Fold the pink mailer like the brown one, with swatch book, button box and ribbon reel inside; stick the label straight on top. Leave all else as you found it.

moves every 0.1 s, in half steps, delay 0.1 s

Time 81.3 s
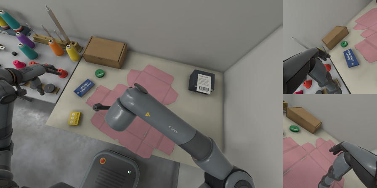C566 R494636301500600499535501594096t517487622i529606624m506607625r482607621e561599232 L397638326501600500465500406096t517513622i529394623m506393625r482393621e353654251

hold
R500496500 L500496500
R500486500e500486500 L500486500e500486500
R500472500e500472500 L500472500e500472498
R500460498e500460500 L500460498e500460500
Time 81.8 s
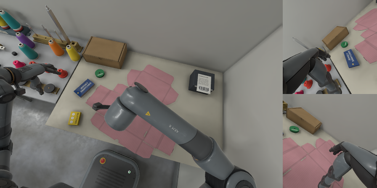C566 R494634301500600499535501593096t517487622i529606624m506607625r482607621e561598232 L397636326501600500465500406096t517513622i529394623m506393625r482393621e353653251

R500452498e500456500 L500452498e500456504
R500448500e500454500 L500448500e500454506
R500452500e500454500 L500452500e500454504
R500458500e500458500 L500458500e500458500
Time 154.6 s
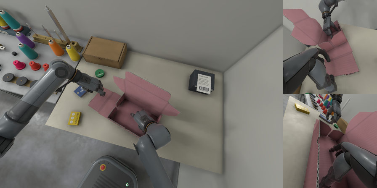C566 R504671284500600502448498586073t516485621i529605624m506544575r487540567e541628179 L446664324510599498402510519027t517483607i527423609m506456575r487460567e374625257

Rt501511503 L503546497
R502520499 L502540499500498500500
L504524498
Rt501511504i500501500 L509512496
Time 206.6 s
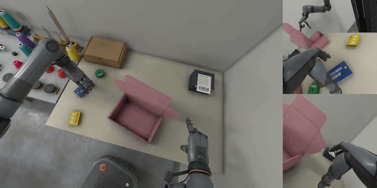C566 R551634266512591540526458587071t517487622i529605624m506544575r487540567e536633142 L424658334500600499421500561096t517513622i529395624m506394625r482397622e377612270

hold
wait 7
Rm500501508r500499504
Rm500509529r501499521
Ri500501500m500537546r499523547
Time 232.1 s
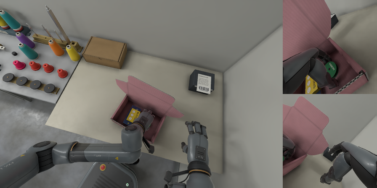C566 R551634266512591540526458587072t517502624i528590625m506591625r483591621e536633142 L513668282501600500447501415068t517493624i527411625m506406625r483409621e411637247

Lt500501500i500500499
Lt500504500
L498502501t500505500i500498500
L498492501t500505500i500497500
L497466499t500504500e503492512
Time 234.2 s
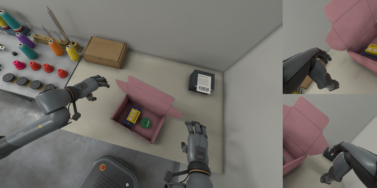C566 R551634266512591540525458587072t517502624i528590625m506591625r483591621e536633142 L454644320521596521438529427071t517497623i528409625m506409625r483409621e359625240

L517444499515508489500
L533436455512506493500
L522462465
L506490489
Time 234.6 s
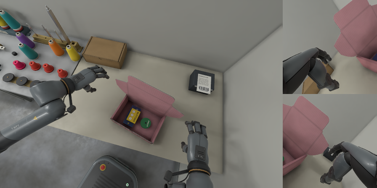C566 R551634266512591540526458587072t517502624i528590625m506591625r483591621e536633142 L456635325529591529436541434071t517497623i528409625m506409625r483409621e358624241

hold
hold
hold
hold
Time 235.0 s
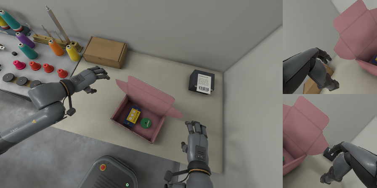C566 R551634266512591540526458587072t517502624i528590625m506591625r483591621e536633142 L457633323529591530437542435071t517497623i528409625m506409625r483409621e358624241

hold
L500500500
hold
hold
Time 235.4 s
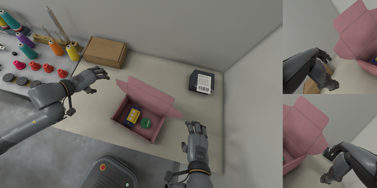C566 R551634266512591540526458587072t517502624i528590625m506591625r483591621e536633142 L457632322529591530436542435071t517497623i528409625m506409625r483409621e358624241

R515496530507502497500 L524494525504498494500
R532490565514502496500 L544490551511496489500
R536490580515500496500 L554492564512496488500
R536492578515500496500 L554494564512496488500
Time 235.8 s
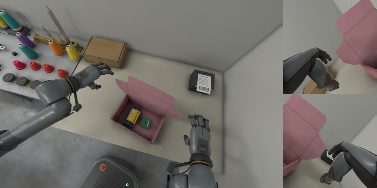C566 R556633275514588546525452584072t517502624i528590625m506591625r483591621e536634148 L463631329533588535440548436071t517497623i528409625m506409625r483409621e363627244

R530490576517502495500 L556490554512494488500
R518488573517502495500 L557488541513494490500
R487492556 L556492509508498494500
R459496535504500498500 L550498479
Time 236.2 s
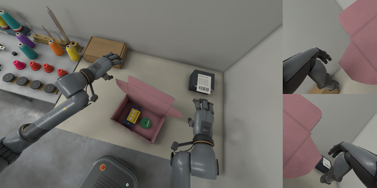C566 R561631290517582555524443578072t517502624i528590625m506591625r483591621e536635162 L475629340538582543446557438071t517497623i528409625m506409625r483409621e378632250

R456496514 L533498471
R468498503 L516498476
R481500495 L505500481
R483500490 L502502480
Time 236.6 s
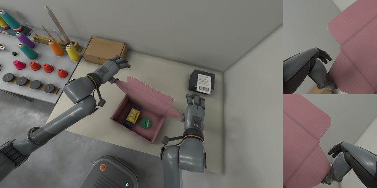C566 R553630295518581556524441577072t515502624i528590625m506591625r483591621e531637166 L482628335539581544446559439072t515497623i528409625m506409625r483409621e384635248

R480500483500504500500t503501500 L497500473499496498500t503500501
R476500475501508502500 L492500466499490498500
R474502474499514503500t506502500 L495500463498486501500t506499501
R471500478497518503500t507502500 L499502461496484502500t507498501
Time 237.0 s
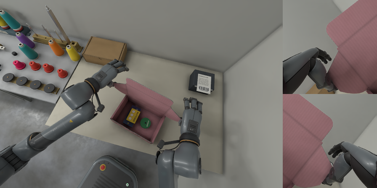C566 R550630290520581555527441577073t512502623i528590625m506591625r483591621e528639163 L480629330537581545449558437073t512499623i528409625m506409625r483409621e384637244

R469500483498518505500t508502500 L502502464496482500500t508498501
R468502486499516507500t507501500 L506502467492482497500t507498501
R469500489500516511500e471508504 L508500468491484493500t506498500e526514474
R472496495501516513500e487502506 L511498469491486493500
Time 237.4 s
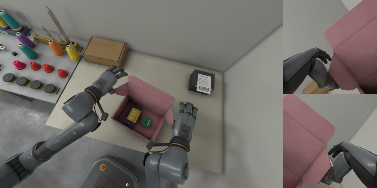C566 R543630286522583552538444574071t518503623i528590625m506591625r483591621e518643163 L480629323532583546457556429072t518498624i528409625m506409625r483409621e388641236

R473496498500512515500e491500510 L513496475488488492500t502499500
R471496504502506519500t501500501e498498512 L518496477485494491500t501500500
R473500507501498522500e505498511 L522500480483502490500
R476506510498490520500t500500501 L522504486483508490500t499500500
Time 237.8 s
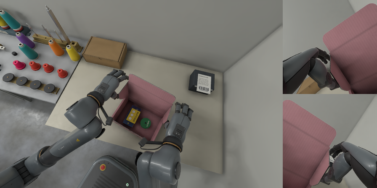C566 R537630286516585551549449570072t519503624i528590625m506591625r483591621e516643165 L484628317535585540465551422071t520497624i528409625m506409625r483409621e394643233

R486504508 L514504492489506494500
Rt499500500 Lt499501500
hold
R497500499
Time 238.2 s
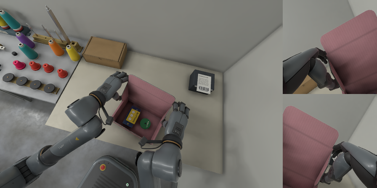C566 R535631288508586550549453573072t517502624i528590625m506591625r483591621e517643166 L486629316539586533464547420071t517497624i528409625m506409625r483409621e395643233

hold
R500500500500498504500t501501500i500499500m500497500r500498500 L499500503497504499500t501498500i500501500m500503500r500502500
R504498500498484520500t501503500i500496500m500495500r500496500 L497498508481518491500t500496500i500503500m500505500r500504500
R506496499497470538500m500495500 L498494510464534483500
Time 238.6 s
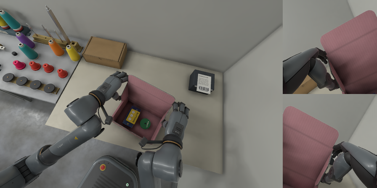C566 R534631288504586550549455574070t516503624i527590625m506590625r484590621e517643166 L486629316541586529462545420070t517497624i528410625m506411625r484410621e395643234

R500502504492460551500t501503500i500496500m500495500r500496500 L505500507450544480500t500496500i500503500m500505500r500504500
R491508510487454556500t501504500i500496500m500495500r500496500 L514508498445546482500t501496500i500503500m500505500r500504500
R485512515485458556500i500496500m500495500r500496500 L521510493443542483500t501496500i500503500m500505500r500504500
R482510514485466552500t501504500i500496500m500495500r500495500 L522508491446532486500t502496500i500504500m500505500r500505500
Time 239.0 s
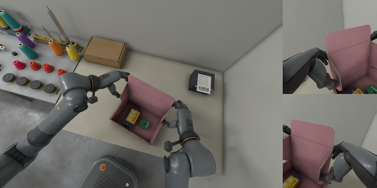C566 R532632289458582538537478590061t516506624i527585625m506583625r484585621e529638168 L488630315554582482440522423061t515493624i527413625m506417625r484415621e390637246

R481508512487478545500t501504500i500496500m500495500r500495500 L519506489454520489500t502495500m500505500r500505500
R481508511486490539500t501504500i500496500m500495500r500495500 L519506488462510492500t502495500i500504500m500505500r500505500
R482506510489500526500t502499500i500495500m500495500r500495500 L517506488473502494500t502495500i500504500m500505500r500505500
R486504508496506515500i500495500m500495500r500495500 L514504492485494496500t501501500i500504500m500505500r500505500
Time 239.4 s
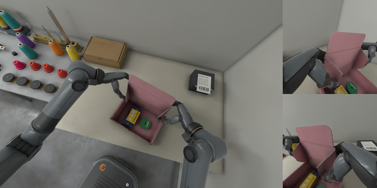C566 R528633291429567522528498596053t515509624i527580625m506577625r485579621e533634175 L492631312555567450431503428052t515489623i527418625m506423625r485421621e394633254

R486502508499512507500i499494500m500495500r500495500 L512502493493488499500i500505500m500505500r500505500
R488500507501514502500i499494500m500495500r500494500 L512502493498486501500i500505500m500506500r501506500
R492500506500512500500i499494500m500494500r501494500 L511502495500488500500i499506500m500506500r501506500
R493500505500512500500t501501500i499494500m500495500r501494500 L509500496500490500500i499506500m500506500r501506500
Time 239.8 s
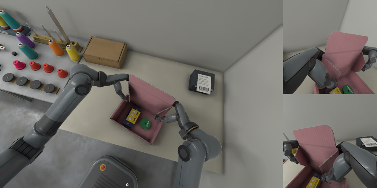C566 R526633292428564527535500594050t516506623i526574625m506572625r485574621e530636175 L495631311559564451436500423048t515491623i526423625m506429625r485427621e396635252

R495502504500512500500i499494500m500494500r501494500 L507500497500490500500i499506500m500506500r501506500
R495500504500510500500i499493500m500494500r501494500 L506502498500488500500i499506499m500500499r501506500
R495500504502510499500i499493499m500494499r501494500 L506502498500490500500i499507499r501506500
R495500504502510499500t501504500i500498499m500499499r501494500 L506500498500490500500i499506500m500498500r501506499
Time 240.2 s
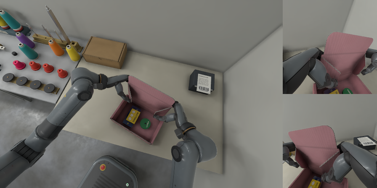C566 R525634294431564533543500590042t516506623i525566625m506564625r486565621e528637175 L497632311563564456443500418042t515491623i526431625m506434624r486435621e396636249

R494502502500510500500t501512500i500497499m500499499r501494499 L506500499500490500500r501506499
R496502502500510500500t501520499i500494498m500497499 L504502498500490500500i500504500r500501500
R497500503500506500500t502523497i499489496m500495498r500496499 L504502498500492500500i499506500
R497500503500504500500r500496499 L504502498r500499500
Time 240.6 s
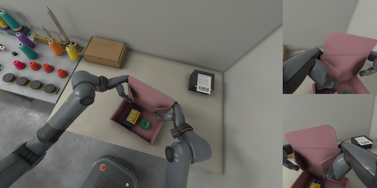C566 R524634295433564538549500587026t517518623i525561624m506561624r486560621e525639174 L498632311566564461449500414040t516491623i525437625m506432625r486439621e397638247

Rt501512498i499488497m500493499r500498499 L504502500i500505500
R496500502t499500501i499493500m500495501 L504500498t501499500i499506500
R496500502t499497501i500496501r500501500 L504500498i499506500
Rt499500500i500496500m500497500 Li499506500
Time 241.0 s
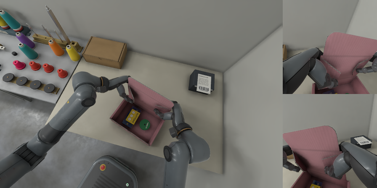C566 R524634295434564539551500586009t517529622i524552622m506555623r487557620e524639174 L498632310566564461450500414038t516492623i524443625m506432625r486439621e397638247

Ri500497500m500498500 Lt501488500i500503498m500502499r500501500
Rt500505499i500496500m500496500 Lt502480499i500505497m500504499r500502499
Rt500505499i500495499m500496500 Lt502475497i499508495m500506498r500503499
Rt500506499m500496500 Lt501486498m500504499
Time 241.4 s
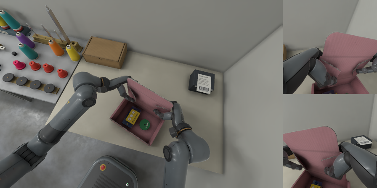C566 R523634295434564539550500586008t517527622i524551624m506551624r486557620e524639174 L499632310566564461450500414023t517481623i524447624m506435624r486440621e398638247

Rt500508499i500494498m500496499 Lt500496500i499508499m500505500r500500501
Rt501511498i499494498 Lt499500500
Rt501513497i499493498m500496498 L498498501t499499500i499507499m500504500r500501500
Rt501515496i499492497 Lt499495499i499508497m500504500
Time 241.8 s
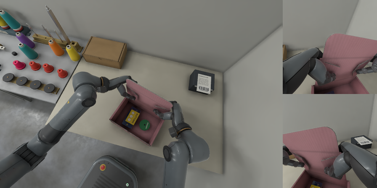C566 R523634295434564539550500586006t516527623i524549624m506550624r486557620e524639174 L499632310566564461450500413012t517475623i524451624m506440624r486440621e398638247

Rt501517495i499491496m500495497r500499500 L500500500m500504500
Rt501518495i499491496 Lt500494499m500503500
Rt502520495i499489496m500492497
Ri499488496 Lt500492499i499507497m500502500
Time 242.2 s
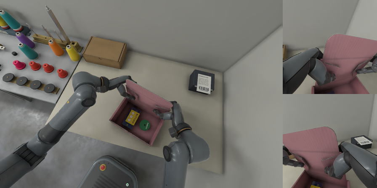C566 R523634295434564539550500586005t516527623i524549624m506550624r487557620e524639174 L498632310566564461450500413009t516475623i523453624m506445624r486442621e398638247

Rt501511497i499493497m500496498 Lt500496500i500504499m500501500
Rt500501499i500500499m500500499 L499500503t500500499i500501500m500499500
R504502498t500499499i500503500m500501499r500501500 L495500504t500501500i500499500m500498500r500499500
R509502496t500499500i500502500m500502500r500502500 L492500506t500502499i500498500m500497500r500498500
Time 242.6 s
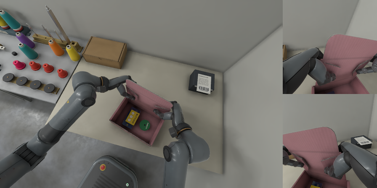C566 R523634295434564539550500586007t516526623i524549624m506550624r487557620e524639174 L498632311566564461450500414010t516475623i524452624m506445624r486442621e397638247

R516500491t500498500i500502500m500502500r500503500 L484500509t500502500i500495501m500497500r500497500
R518498486t500498500i500502500m500503500r500504500 L479498511t500502500i500497500m500496500r500496500
R526496480t500494500i501512500m500509499r499509501 L471496514t500506500i501488500m500488500r499490500
R537496475t501488500i502525500m500523499r499511501 L460496519t501512500i502477498m500485500r499486500
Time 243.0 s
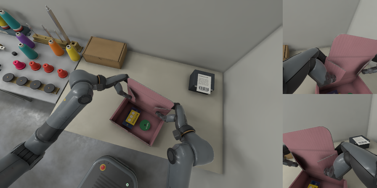C566 R527634293434564539550500586015t516522623i524554625m506554625r486560620e525639173 L495632313566564461450500414019t516480623i524446625m506441624r486438621e396638247

R548498471t501482500i502526499m500524500r499516501 L451498528t501519500i503468497m500484501r498483500
R556502469t501477499i502522500m500522501r498519500 L445502534t501518500i503473499m500482501r499486501
R547506467497500499500t500483500i502516500m500518501r499515501 L456490539508500508500t500516500i502481501m500481501r499484501
R518510466495502498500t500486499i501515500m500517500r498517500 L485460537521498524500t500514499i501486502m500479500r498483500
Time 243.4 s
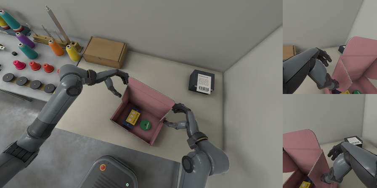C566 R538634287434564539551500586064t517501623i527582624m506580625r484580621e529638168 L484632319566565462450500413065t517499623i527414623m506420625r484419621e391636248

R493510468494504496500t500492500i501513500m500514500r499515500 L510436533530496535500t500511499i501489501m500483500r499484499
R486512467494506496500t500497500r499511499 L520428531534496540500t500505499r499489499
R484512468494506496500t500501501m500504500 L520428531535496541500t500500501m500496500
R483514470491506495500t500504501 L518430532534496540500t500497501i500499500
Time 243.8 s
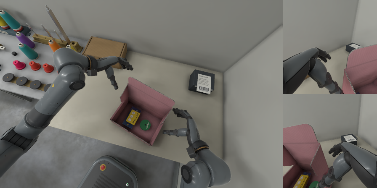C566 R537637279437568538554502584090t517491623i528597625m506596625r483597621e528639162 L485619327547586480451507413094t517511622i528401625m506400625r483401621e392628261

R483514470491506495500t500504500 L520432531534496540500t500496501
R485514470494504496500t500504500 L521434528534496540500
R486516471494504496500 L529440518530498535500
R485518476494504496500 L549454498523498527500
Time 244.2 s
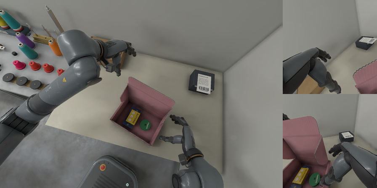C566 R534639273441571537557504582085t517496624i528598625m506597625r483598621e524641156 L488607334522597503451514414090t517507623i528400625m506400625r483400621e399614275

R484524483495504498500 L569472479512498517500
R486530493497502499500 L580490463503500507500
R488534498 L587498454
R489534500 L589500449498500501500
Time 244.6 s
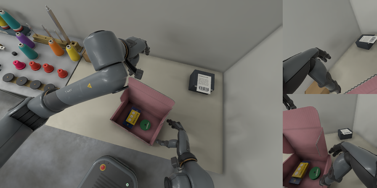C566 R530646270443574536559506580085t517496624i528598625m506597625r483598621e521642151 L503600329508599513450515415090t517507623i528400625m506400625r483400621e412606280

R491526499 L571502458
R496514500 L536500478
L507500495
hold
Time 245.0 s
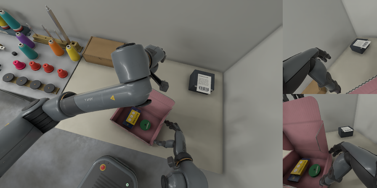C566 R529650269443574536559506580085t517496624i528598625m506597625r483598621e519642150 L515600322507599512450514415090t517507623i528400625m506400625r483400621e423604279

hold
hold
L502500499
R502498499
